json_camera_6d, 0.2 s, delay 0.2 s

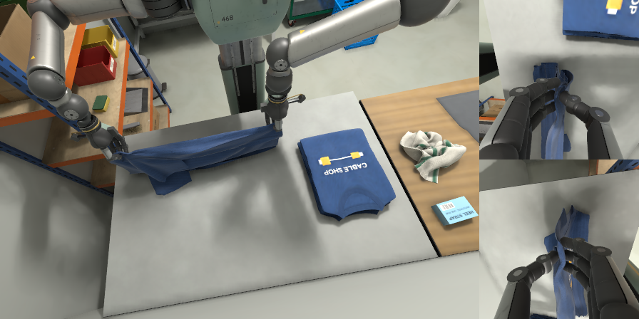R -453 -19 824, 13 57 81, -15 -80 58, 4, tips 0 -9 143, 23 10 145, 0 12 146, -23 10 145. L 134 -131 825, 10 42 90, 17 89 -43, 3, tips 0 9 143, 23 -7 145, 0 -12 146, -23 -9 145. Base. Camera 1709, -10 -42 -90
{"right": {"position": [-0.453, -0.019, 0.824], "rotation": [-0.981, 0.195, 0.017, -0.148, -0.799, 0.583], "gripper": 0.004, "thumb": [0.000, -0.009, 0.143], "index": [0.023, 0.010, 0.145], "middle": [0.000, 0.012, 0.146], "ring": [-0.023, 0.010, 0.145]}, "left": {"position": [0.134, -0.131, 0.825], "rotation": [0.981, -0.192, -0.018, 0.166, 0.887, -0.432], "gripper": 0.003, "thumb": [0.000, 0.009, 0.143], "index": [0.023, -0.007, 0.145], "middle": [0.000, -0.012, 0.146], "ring": [-0.023, -0.009, 0.145]}, "base": [0.000, 0.000, 0.000]}

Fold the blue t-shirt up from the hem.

{"right": {"position": [-0.446, 0.008, 0.838], "rotation": [-0.981, 0.194, 0.012, -0.155, -0.820, 0.550], "gripper": 0.000, "thumb": [0.000, -0.004, 0.140], "index": [0.023, 0.008, 0.144], "middle": [0.000, 0.008, 0.144], "ring": [-0.023, 0.009, 0.145]}, "left": {"position": [0.139, -0.104, 0.838], "rotation": [0.981, -0.192, -0.018, 0.165, 0.886, -0.434], "gripper": 0.000, "thumb": [0.000, 0.003, 0.140], "index": [0.023, -0.007, 0.145], "middle": [0.000, -0.005, 0.144], "ring": [-0.023, -0.007, 0.145]}, "base": [0.000, 0.000, 0.000]}
